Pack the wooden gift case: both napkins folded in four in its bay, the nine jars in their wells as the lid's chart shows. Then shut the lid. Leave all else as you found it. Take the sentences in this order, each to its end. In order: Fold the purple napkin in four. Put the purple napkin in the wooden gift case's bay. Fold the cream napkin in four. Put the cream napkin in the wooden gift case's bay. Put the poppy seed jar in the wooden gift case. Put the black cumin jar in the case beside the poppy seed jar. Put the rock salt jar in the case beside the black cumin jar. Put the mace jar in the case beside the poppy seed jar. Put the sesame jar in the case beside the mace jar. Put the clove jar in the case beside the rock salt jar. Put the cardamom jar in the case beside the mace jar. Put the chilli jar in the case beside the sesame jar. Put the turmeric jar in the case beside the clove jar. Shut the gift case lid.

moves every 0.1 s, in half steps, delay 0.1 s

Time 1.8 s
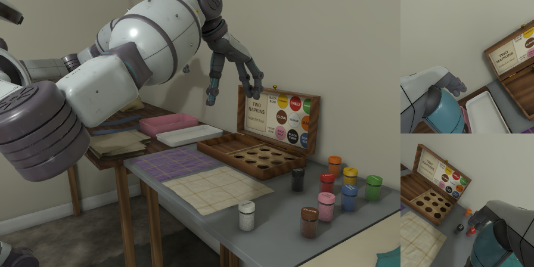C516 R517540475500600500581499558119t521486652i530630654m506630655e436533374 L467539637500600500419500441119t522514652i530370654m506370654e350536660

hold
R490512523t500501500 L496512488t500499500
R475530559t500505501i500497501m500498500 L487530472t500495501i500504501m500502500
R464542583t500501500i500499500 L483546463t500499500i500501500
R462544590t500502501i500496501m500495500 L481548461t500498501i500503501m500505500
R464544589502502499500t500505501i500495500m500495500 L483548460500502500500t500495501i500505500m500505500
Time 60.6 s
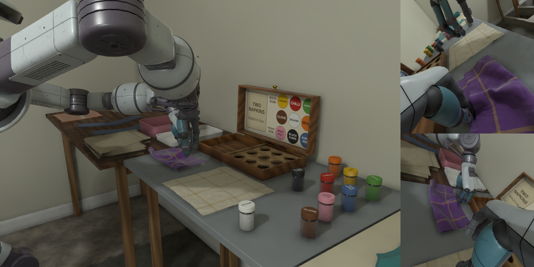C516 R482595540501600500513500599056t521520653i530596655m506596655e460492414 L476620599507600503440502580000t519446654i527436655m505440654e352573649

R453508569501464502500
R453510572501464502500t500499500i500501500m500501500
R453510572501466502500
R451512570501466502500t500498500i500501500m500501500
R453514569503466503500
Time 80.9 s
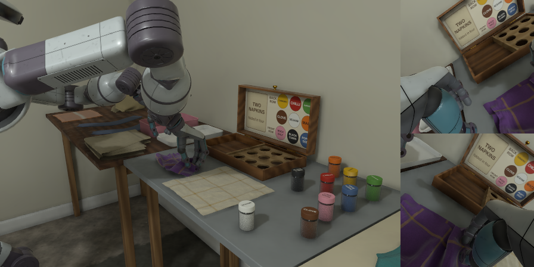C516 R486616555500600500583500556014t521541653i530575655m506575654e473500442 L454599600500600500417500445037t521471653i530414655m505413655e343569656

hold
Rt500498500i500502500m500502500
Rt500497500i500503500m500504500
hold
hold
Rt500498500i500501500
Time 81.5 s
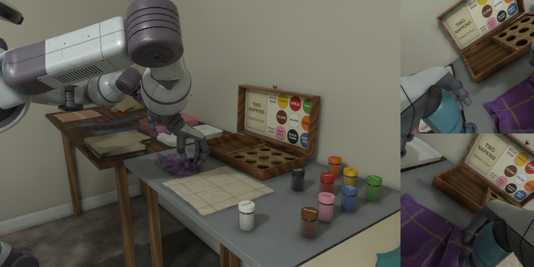C516 R486616555500600500583500556023t521536653i530580655m506580654e473500442 L454599600500600500417500445037t521471653i530413655m505413655e343569656

Rt500496500i500503500m500503500
Ri500503500
hold
Ri500502500
R500496500
R500492500t501499500m500501500
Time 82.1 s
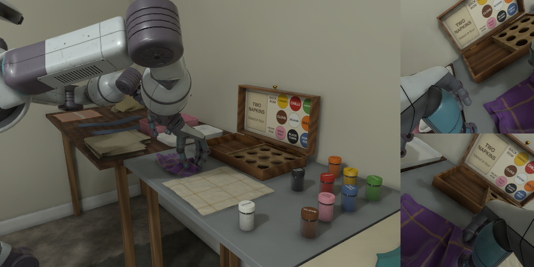C516 R486616555500600500583500556030t521533653i530583655m506583654e473500442 L454599600500600500417500445037t521471653i530413655m505413655e343569656

R498486501500498500500i500501500
R498480501t500498500i500501500m500502500
R497472503i500501500
R497468503500498500500i500501500
R497462503t500499500i500501500m500501500
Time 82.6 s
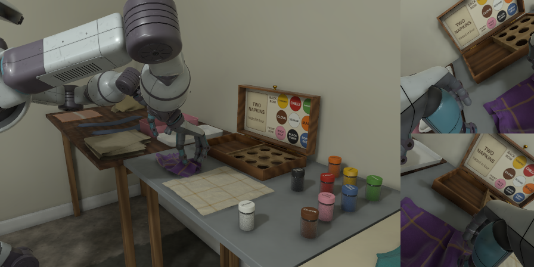C516 R486611555500600500582499557034t521531653i530585655m506585654e471496440 L454599600500600500417500445037t521471653i530413655m505413655e343569656

R496460501498498501500t500498500i500502500m500502500
R495456504
R495460504500498500500
R497474503
hold
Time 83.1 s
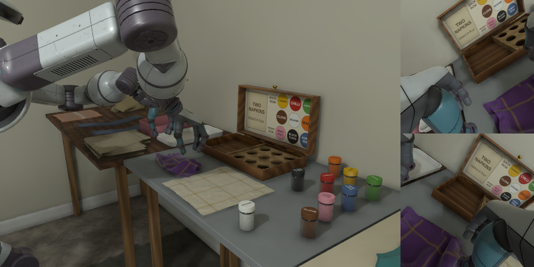C516 R485600556500600500581500558037t521529653i530587655m506587654e469491438 L454599600500600500417500445037t521471653i530413655m505413655e343569656

hold
hold
R500500500
R500500497 L502500499500502500500i500499500
R510498487500494500500 L508500488502514499500
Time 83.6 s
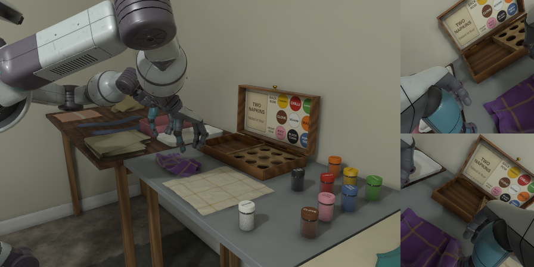C516 R485600556500600500581500558037t521529653i530587655m506587654e469490438 L454599600500600500417500445037t521471653i530413655m505413655e343569656

R520496474500488500500 L518500478502528499500t501501500i500499500m501499500
R525496467500488500500 L521500472500534500500e503490503
R525496464500488500500 L520500474500534500500t500502500i500499500m500499500
R523496468500486500500 L518502475499536498500t500501500
R522496470500486500500 L520504476499536498500t500501500i500499500m500499500
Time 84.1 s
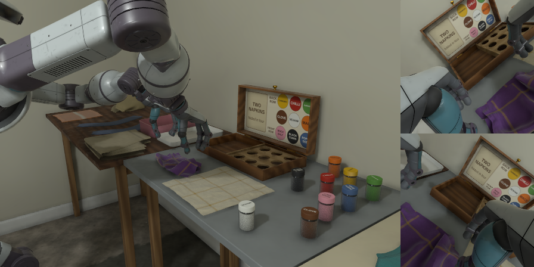C516 R490599548500600500575500566037t521529653i530587655m506587654e466491427 L459599594500600501405500468039t521472653i530412655m506412655e344568656

R522496470500488500500 L518504478499534498500
R522498470501488502500 L518502478499534498500t500501500i500499500m500499500
R521496472501486502500e488508466 L516504479499536498500m500499500e503492500
R518498475500486500500 L518504481499536498500t500502500i500499500m500499500
R517498476500488500500 L516504482499534498500t500501500
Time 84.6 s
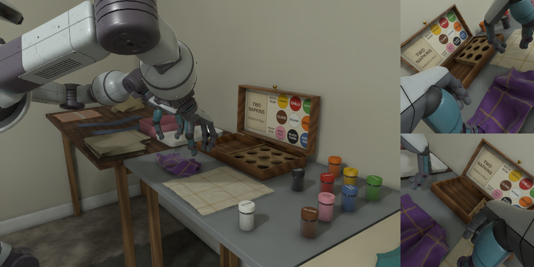C516 R495598541500600500566500575037t521529653i530587655m506587654e463492418 L464600588501600500400501500042t521473653i530411655m506411655e345567655

R514498479500488500500 L515506483499534498500t500501500i500499500m500499500
R513498481500486500500 L515506483499536498500t500501500
R513498484500486500500 L515508483500536500500i500499500m500499500
R511498486498488501500 L513508481500534500500t500501500
R508498488498488501500 L513508484499534498500t500501500i500499500m500499500
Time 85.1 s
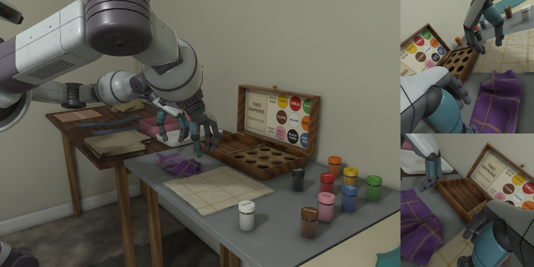C516 R499598536501600500557499582037t521529653i530587655m506587654e461492414 L467601584501600500404501529044t521474653i530410655m506410655e348566654

R505498493500488500500 L511508486499534498500e516494495
R503500497500488500500 L511508488500534500500t500502500i500499500m500499500
R502500496500492500500 L510508487500536500500
R502500499 L510510487499536498500i500499500m500499500
L510512487499534498500
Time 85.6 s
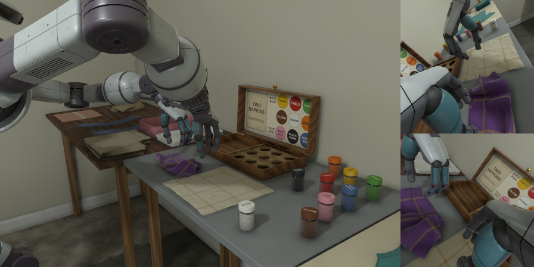C516 R500597534500600500549500587037t521529653i530587655m506587654e460491413 L470603580502600499418502558047t521476653i530408655m506408655e352566652

L510510490500534500500i500499500m500499500
L508510491500536500500
L508512491500534500500
L508518491500520500500
L508524491
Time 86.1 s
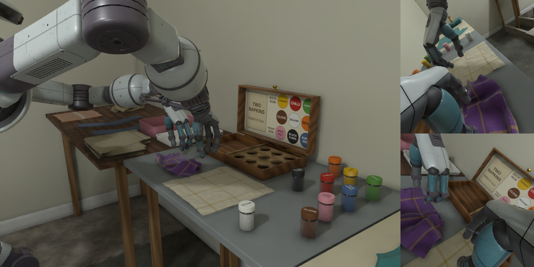C516 R500597534500600500549500587037t521529653i530587655m506587654e460491413 L472606577502600498441503581048t521476653i530407655m506407655e358568648

L507532492e505508493
L505536493
L505536496
L503534497
L503528497
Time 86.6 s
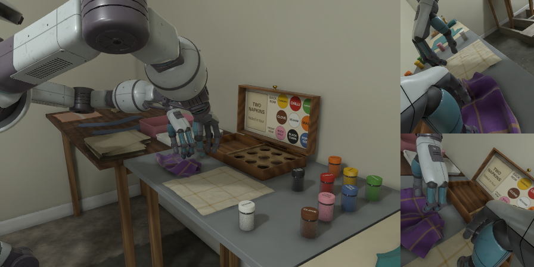C516 R500597534500600500549500587037t521529653i530587655m506587654e460491413 L474614575502600498443502582049t521476653i530407655m506407655e360571646

L502522499
L500518500
L498512501
L500508500
Lt501501500
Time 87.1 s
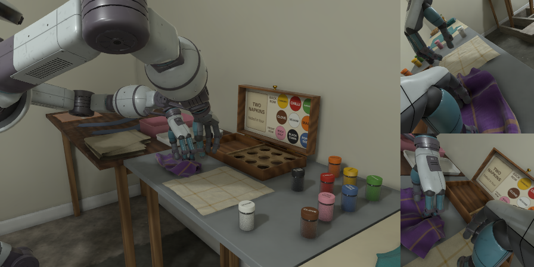C516 R500597534500600500549500587037t521529653i530587655m506587654e460491413 L474620575502600498443503582048t521476653i530407655m506407655e360574644

hold
hold
L498502504t500500501i500501500m500501500
L497502505t501494499i500505499m500503499
L497504505t501485497i499511498m500506498
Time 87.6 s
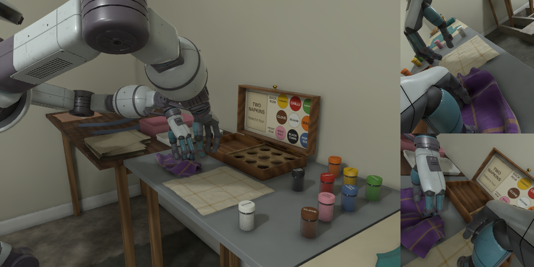C516 R500597534500600500549500587037t521529653i530587655m506587654e460491413 L474620575502600499443502582047t521475653i530408655m506408655e360574644

L497504505t502476495i499516497m500509498
L498502504t502474493i500516496m500510498
L498500504t502481495i500513497m500509499
L497498503t501491498m500507499
L495498504t500499501i500503500
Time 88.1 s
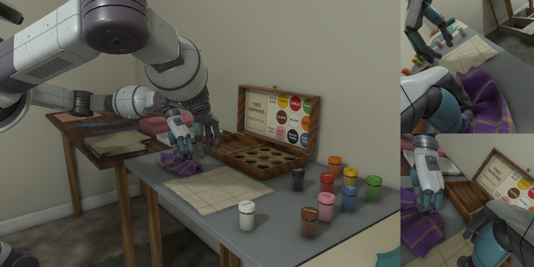C516 R500597534500600500549500587037t521529653i530587655m506587654e460491413 L474620576502600498443502582002t524447647i529428651m506422652e358575645

L497500505t499501502i500502501m500503501
L497500505t499503502
L498500504t499504502i500501501
L498500504t499504502m500501501
L497500505t499504502i500499501
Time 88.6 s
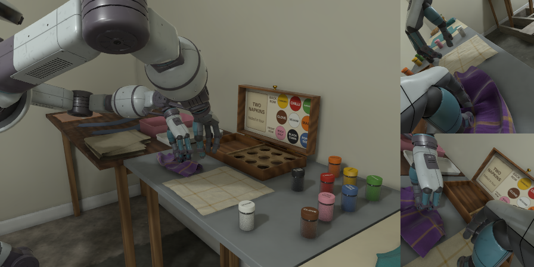C516 R500597534500600500549500587037t521529653i530587655m506587654e460491413 L473620578502600498443503582004t522451650i530429652m506425653e357575646

L497500505t500502501m500502500
L497500505t500497500i500503500m500503500
Lt501494498i500505499m500503499
L498500504t501488496i500508497m500505498
L497500505t501487495i500509497m500506498
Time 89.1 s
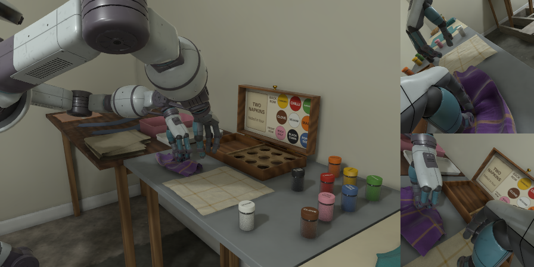C516 R500597534500600500549500587037t521529653i530587655m506587654e460491413 L472620578502600498443503582000t522450650i530431653m506428653e356575646

L497500505t502483494i500512496m500506498
L495500504t502481492i499513495m500505498
L497500503t502479491i499515494m501505498
L498500504t502478491i499516494
hold
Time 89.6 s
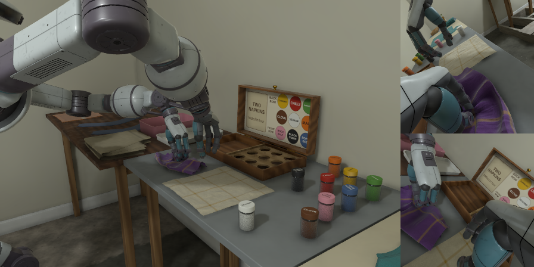C516 R500597534500600500549500587037t521529653i530587655m506587654e460491413 L471620580502600498443503582000t522449651i529430653m506433652e355575647

L498500501i500517493m500505498
L499492498t503478491i500518493
L497484497
L497478497t503477490m500506498e502482506
L496478498
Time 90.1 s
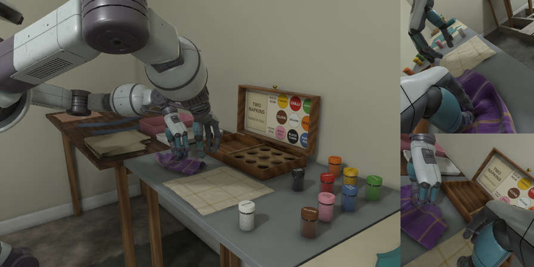C516 R500597534500600500549500587037t521529653i530587655m506587654e460491413 L471618580502600498443502582000t522449651i529430654m506433652e355573648

L496476498
L496480498i500518493
L497478497
L497480497t502476490
L499486498t502476490i498518493
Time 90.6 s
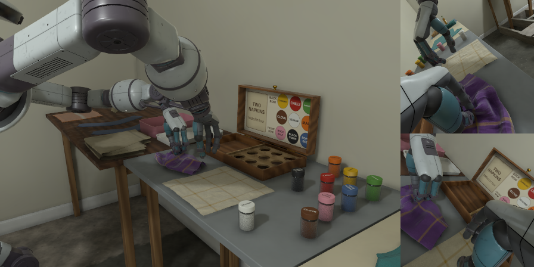C516 R500597534500600500549500587037t521529653i530587655m506587654e460491413 L470612579502600498443503582000t523450651i531431654m506434652e355571649

Lm501506498
Lt502476490i498519492
hold
Lt502475489i500520492
Lm500506497
hold
L493494495
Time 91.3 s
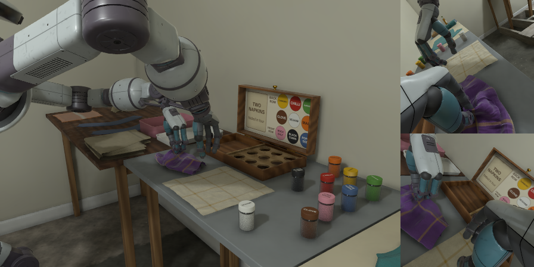C516 R500597534500600500549500587037t521529653i530587655m506587654e460491413 L470611579502600498443503582000t523449652i529431654m506435653e355570649

L487486490
L484480487
L484480487
L484482487
L484482487
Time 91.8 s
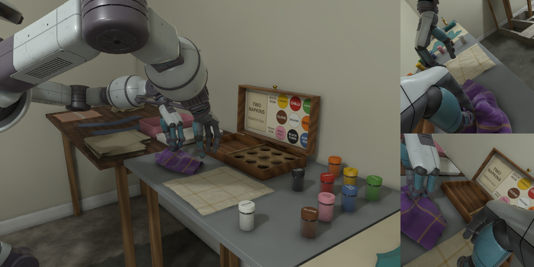C516 R500597534500600500549500587037t521529653i530587655m506587654e460491413 L466607576502600498443502582000t523449652i529431654m506435653e354569650

L486482486
L485482484
L483482485
L484480487
L484480487
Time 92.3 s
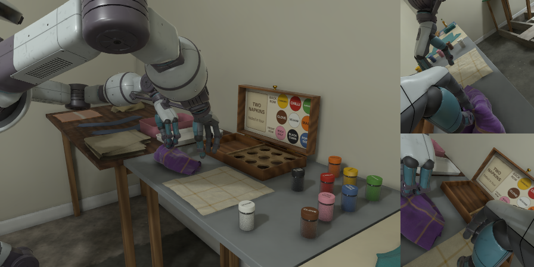C516 R500597534500600500549500587037t521529653i530587655m506587654e460491413 L462602572502600498443503582000t523449652i529431654m506435653e353567651

L484482487e499486506
L484482487
L486482489
L490488490
hold
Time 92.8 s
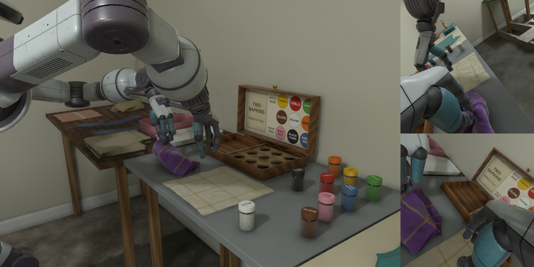C516 R500597534500600500549500587037t521529653i530587655m506587654e460491413 L458598569502600498443502582000t523449652i529431654m506435653e352565653

hold
hold
hold
hold
L488500494
L478502489
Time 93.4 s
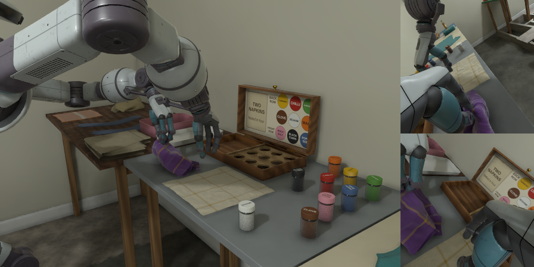C516 R500597534500600500549500587037t521529653i530587655m506587654e460491413 L458597569502600498443503582000t523449652i529431654m506435653e352565653

L473502486
L473502486
L474504487
L476506489
L478506489
